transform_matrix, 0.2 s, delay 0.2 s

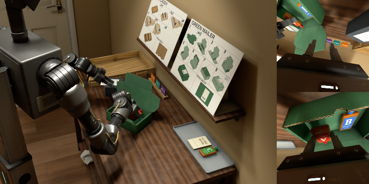R 544 -149 849, 52 7 -85, -15 99 -2, 49. L 566 69 947, 58 -51 -64, 59 80 -11, 45. Base. Camera -452 -1229 1969, 58 61 -55, 72 -69 0
right matrix: -0.838 -0.150 0.525 0.544 -0.136 0.988 0.067 -0.149 -0.529 -0.015 -0.849 0.849; gripper: 0.049
left matrix: -0.562 0.592 0.577 0.566 0.316 0.799 -0.512 0.069 -0.764 -0.106 -0.636 0.947; gripper: 0.045
base: 0.000 0.000 0.000

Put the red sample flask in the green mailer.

right matrix: -0.836 -0.159 0.525 0.546 -0.136 0.987 0.082 -0.149 -0.531 -0.003 -0.847 0.803; gripper: 0.039
left matrix: -0.562 0.593 0.577 0.565 0.316 0.799 -0.512 0.068 -0.764 -0.106 -0.636 0.947
